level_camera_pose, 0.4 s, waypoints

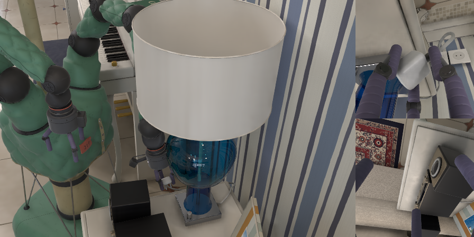R -318 771 889, 0 100 0, 48 0 88, 102. L -35 1015 999, 20 98 -6, -48 15 87, 40. Camera 1070, 1 59 81, 100 -1 0
R421693472500600500548500588102 L491754500520598494452515587040

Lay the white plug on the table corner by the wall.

L505753515519597487500513599001
